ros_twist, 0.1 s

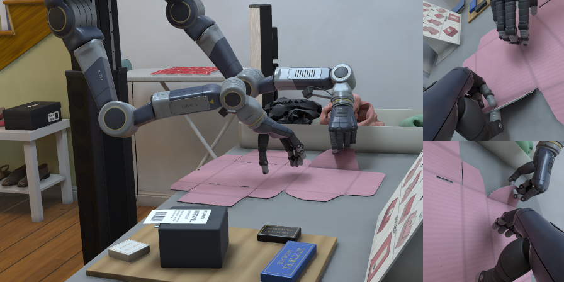R 523 98 800, 21 -3 -98, 26 96 3, 78, tips 15 0 124, 21 94 126, 4 93 125, -13 94 122, -28 95 107. L 584 277 796, 3 -5 -100, -49 87 -6, 0, tips 17 -32 108, 20 -49 106, 6 -44 66, -10 -40 59, -21 -40 53. Base. Camera 1478 -1161 1225, -67 71 -22, 73 68 -4

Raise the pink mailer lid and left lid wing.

right_twist: {linear: {x: -0.209, y: -0.034, z: 0.001}, angular: {x: -0.10, y: -0.45, z: 0.37}}
right_gripper: {position: 0.078}
right_thumb: {thumb_x: 0.000, thumb_y: 0.000, thumb_z: 0.000}
right_index: {index_x: 0.000, index_y: 0.000, index_z: 0.000}
right_middle: {middle_x: 0.000, middle_y: 0.000, middle_z: 0.000}
right_ring: {ring_x: 0.000, ring_y: 0.000, ring_z: 0.000}
right_little: {little_x: 0.000, little_y: 0.000, little_z: 0.000}
left_twist: {linear: {x: -0.003, y: 0.004, z: 0.002}, angular: {x: 0.00, y: 0.00, z: 0.00}}
left_gripper: {position: 0.000}
left_thumb: {thumb_x: 0.000, thumb_y: 0.000, thumb_z: 0.000}
left_index: {index_x: 0.000, index_y: 0.000, index_z: 0.000}
left_middle: {middle_x: 0.000, middle_y: -0.005, middle_z: -0.009}
left_ring: {ring_x: 0.000, ring_y: 0.000, ring_z: 0.000}
left_little: {little_x: 0.000, little_y: 0.000, little_z: 0.000}
cmd_vel: {linear: {x: 0.000, y: 0.000}, angular: {z: 0.00}}
